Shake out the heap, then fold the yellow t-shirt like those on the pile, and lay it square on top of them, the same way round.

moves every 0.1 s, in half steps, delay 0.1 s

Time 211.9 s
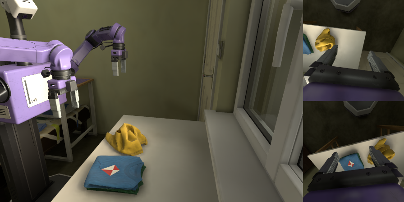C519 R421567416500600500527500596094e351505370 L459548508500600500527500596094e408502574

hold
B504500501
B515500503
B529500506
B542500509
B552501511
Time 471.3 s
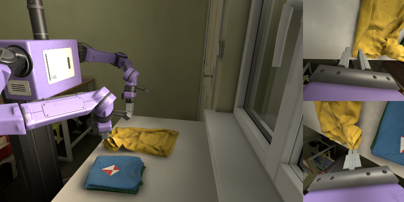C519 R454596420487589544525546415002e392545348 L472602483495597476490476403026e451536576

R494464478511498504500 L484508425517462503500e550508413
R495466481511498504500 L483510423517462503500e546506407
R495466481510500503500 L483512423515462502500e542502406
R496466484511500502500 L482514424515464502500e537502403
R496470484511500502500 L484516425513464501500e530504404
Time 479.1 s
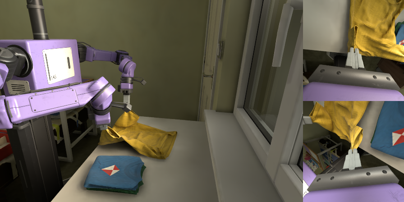C519 R457582414487583554524555420002e390540346 L472586483498595470486470406003e447531582

R546456497500504493500 L560442591474538485500
R550454498501504491500 L563440586475536487500
R558450497500506488500 L568434580480532490500
R565446497499508486500e537492513 L576432576484526492500
R572440496498510485500e542492516 L586426567487524495500
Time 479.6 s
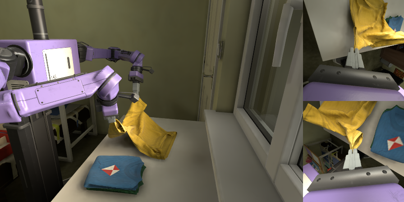C519 R466573414494584554524554419002e396538348 L484574501497589455461458418003e436526593

R578434498499510483500e547490519 L591426562489522496500
R582428495499510483500e550484521 L596420553489522496500
R584424492499510483500e549482523 L597418544489520496500
R583418489500510481500 L595414531489516496500e548494459
R581414485501512482500 L592412522488510493500
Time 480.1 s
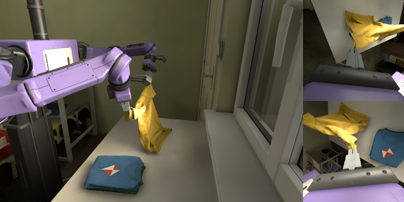C519 R482559413506584553525550417002e405535352 L503559513492585449448452429003e441524589

R580410483502514480500e537458515 L588406513488502488500
R581404481506514478500 L586402507486494485500
R581396478507514476500 L585396502484488484500
R580392476507514476500 L583396498484486484500
R569404478507512481500 L571406494488486486500
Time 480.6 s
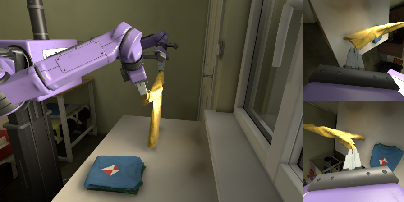C519 R499541409522581554524549416002e413527356 L521540515499581441445450433003e449520581

R555422482505510484500 L556424492491490488500
R535450488 L536450494
L518474497496496495500
R507490497501502498500
hold
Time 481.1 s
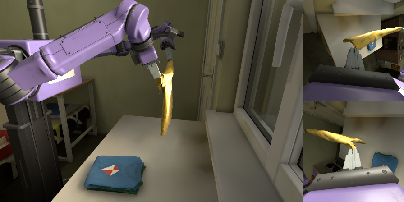C519 R507528406532577555524549416002e417523359 L530528514507577437445450433003e453517576

R500498500 L500498500
hold
hold
hold
hold
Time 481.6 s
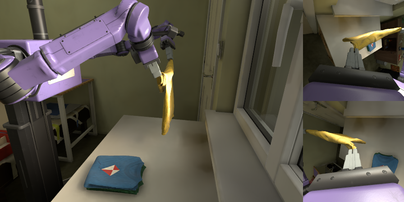C519 R508528406532577555524550417002e417523359 L530528514508577437445450433003e453517576

hold
hold
hold
hold
hold
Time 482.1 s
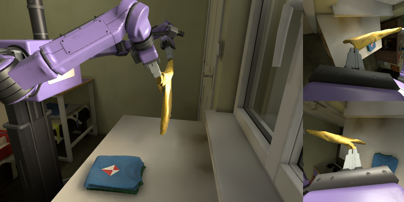C519 R508528406532577555524550417002e417523359 L530528514508577437445450433003e453517576

hold
hold
hold
hold
hold
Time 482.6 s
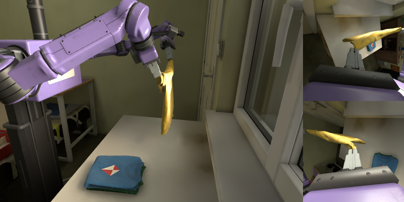C519 R508528406532577555524550417002e417523359 L530528514508577437445450433003e453517576

hold
hold
hold
hold
hold
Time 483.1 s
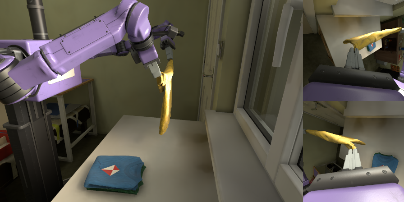C519 R508528406532577555524550417002e417523359 L530528514508577437445450433003e453517576

hold
hold
hold
hold
hold
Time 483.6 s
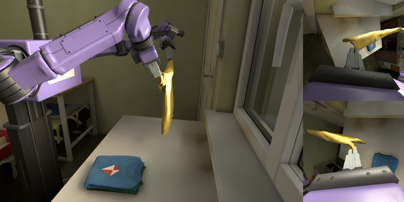C519 R508528406532577555524550417002e417523359 L530528514508577437445450433003e453517576

hold
hold
hold
hold
hold
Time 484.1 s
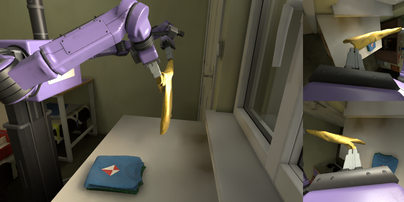C519 R508528406532577555524550417002e417523359 L530528514508577437445450433003e453517576

hold
R520500498497502498500 L520500498502498497500
R545502499493502496500e529498529 L545502494504498493500
R576504497491504492500 L575504491506496490500
R597508497487506490500 L597508490508494486500
R604510497487508487500 L604510490510492483500
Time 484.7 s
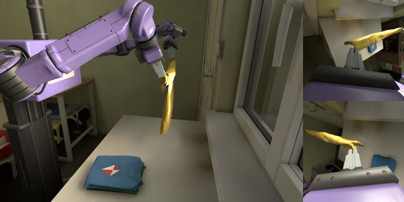C519 R515528406534578552524546415002e423521365 L537528513511578438444453431003e457515569

R599512498483508485500 L598512491510492480500
R585514497483508485500 L584514492510492480500
R574514497481508484500 L571516494510492480500
R559516498483510485500e522498537 L558518497510492480500
R546520497483508485500 L547522500510492480500
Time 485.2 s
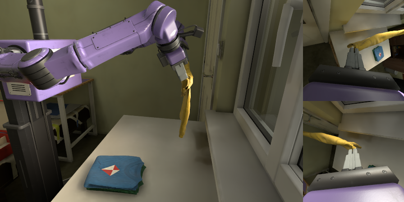C519 R533531406543580542523535409002e431517376 L555531511523579444443464426003e463512555

R529526499486506489500 L530524501509494485500
R512530500488504493500 L512530503509494489500e498524520
R492542502491502499500 L492540505508498495500
R476554505493500503500 L477554507506500501500
R464566509496498507500 L463564511507502504500
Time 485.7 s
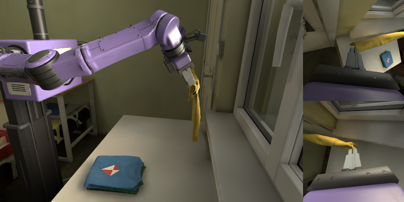C519 R537537406549581534522526406002e431521375 L559537512531581450443474422003e462516559

R456570511498498508500e473542463 L455570513506502506500
R451570512498498511500e473546467 L451570512505502508500
R448568513498498511500e475538468 L450568514506502510500
R448564513499496513500e476532474 L449564511506504510500
R449562511499496513500 L449562511506504513500
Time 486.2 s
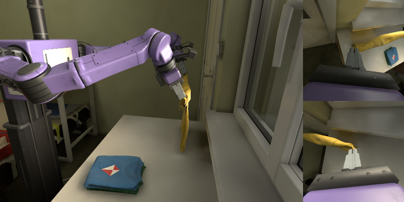C519 R528551408544584533521525406002e426529368 L550551514527584453443474422003e457522569

R448560513500496516500 L446560512506504513500
R445558514498496515500 L446558512506504513500
R443556513498496515500 L443558513506504513500
R442554512498496515500 L442556515508504514500
R442554512500494516500e478522482 L441554513508506514500e477518526
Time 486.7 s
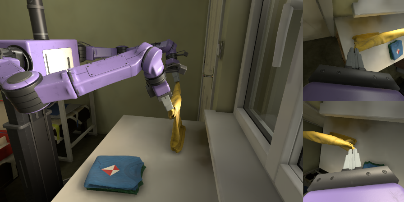C519 R517563411534588533521527406002e421532364 L539563517519588456443473422003e453525576

R441552513500494516500 L441552513508506514500
R439550512500496516500 L441548513506504513500
R438548514500496516500 L438546514505504515500
R436544513500496516500 L435544515507504516500
R435542515500494516500 L434540517507506516500
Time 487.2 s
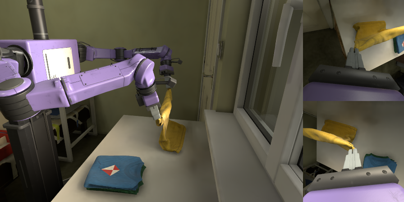C519 R506573413524591534521529407002e416536360 L528573519509591460444471423003e448528582

R433538514500494516500e479512485 L433538514507506516500
R431536515499492518500e479514488 L432536516507506516500
R431534515499492518500 L430534516509508517500
R428532515499492518500 L428532515509508517500
R425530516499494518500 L427530517509508517500
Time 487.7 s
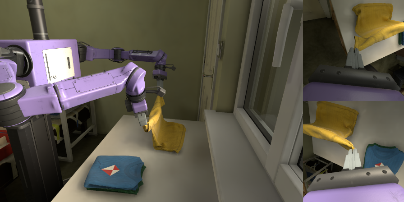C519 R492580416512593534522531407002e412538357 L514580522498593464443469423003e443528587

R427528517500494519500 L428528515509508517500e476506521
R436522513500494516500 L435522515507506516500
R449516511499494513500 L447516510504504512500
R468510507499496509500 L467510508
L484506504502502504500
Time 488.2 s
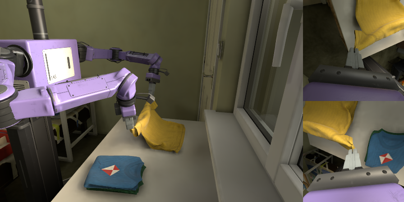C519 R480585419501594534522533408002e409538355 L501585525487594469443467424003e439528590

hold
hold
hold
hold
hold
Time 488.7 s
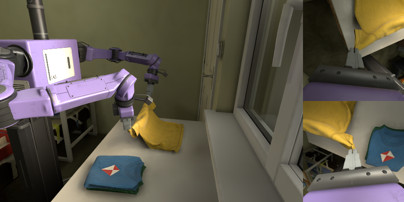C519 R478586419499594534523533408002e409538355 L500586525486594470443467424003e439528590

hold
hold
hold
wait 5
R504508498 L505508499
R511520497 L511518497
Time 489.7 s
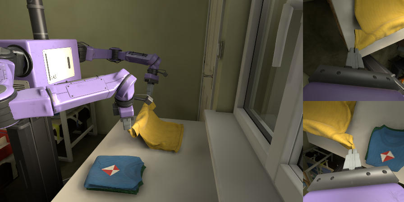C519 R478586419499594534523533408002e409538355 L500585525486594470443467424003e439528590

R519534495 L519534495
R526546495e513526517 L526546495
R535552493 L535554493
R537554492498500499500 L537554492501500498500
R540554491497500498500 L538554490
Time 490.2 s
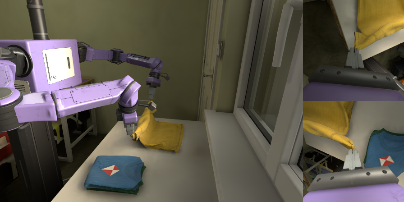C519 R483593418498594534523533408002e411542358 L505593524486594470443467425003e443532586

R537556492494500499500 L538554490504500498500
R537554492 L537556492504500498500
R536554494 L536554491
R531548495497502498500e517524526 L530548492502500497500
R524540495 L522538494
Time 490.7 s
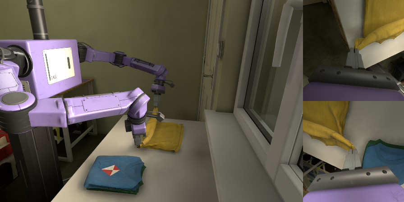C519 R491604417499595531523531408002e416546364 L512604522486595471443469424003e449536579

R514524497 L514524497
R505512499498500499500
L503504499
hold
R500500500
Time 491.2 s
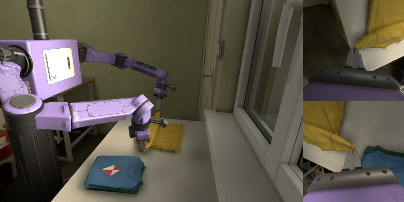C519 R493608416499595530523530407002e417547365 L515608522488595472443470424003e450537577

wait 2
R500506500 L500506500502500501500
R503514499 L500514500
R500524500501498503500 L500524500501502503500
R500532500500496504500 L499532502501504503500e503520488
R486532503501494505500 L489532503501506505500
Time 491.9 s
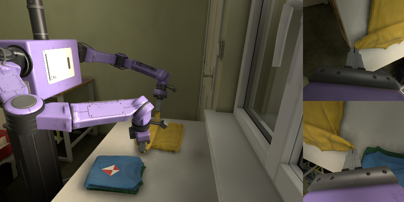C519 R493611416499595530523530407002e418548367 L515610522487595472443470424003e451538576

R474530505500494504500 L475530503
R463522508500496504500 L463522508501504505500
R458516508501496503500 L457516509502504504500
R460510509502496504500 L460510509501504503500
R465506507e484506488 L465506507501504503500
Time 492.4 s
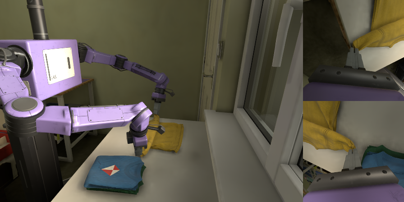C519 R488616417495595531525531408002e415550365 L509615523483595474441469426003e448540578

R477502503501498503500e488506493
R489500503 L487500502
hold
hold
hold
